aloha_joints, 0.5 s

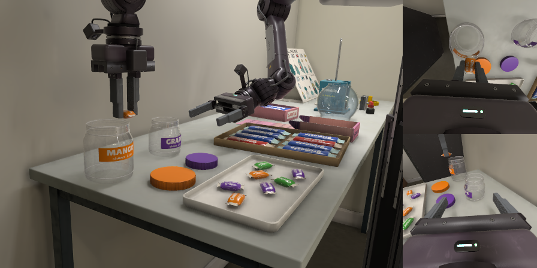R joints 37 56 -122 101 58 2 -130, 378 -130 85, 75 61 -26, 63 -78 0, 110. L joints 86 23 -107 77 -71 0 107, 529 119 141, 0 0 -100, -61 -80 0, 23. Torso joints 846. Base. Camera 364 770 265, 3 -97 -24, -100 -4 3
[1.493, 0.408, -1.861, 1.345, -1.243, -0.001, 1.867, 0.21, 0.651, 0.972, -2.133, 1.762, 1.017, 0.029, -2.262, 1.00, 0.846, 0.000, 0.000, 0.000]

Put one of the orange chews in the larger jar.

[1.494, 0.268, -1.884, 1.103, -1.238, 0.081, 1.679, 0.19, 0.651, 0.973, -2.134, 1.764, 1.018, 0.029, -2.265, 1.00, 0.846, 0.000, 0.000, 0.000]
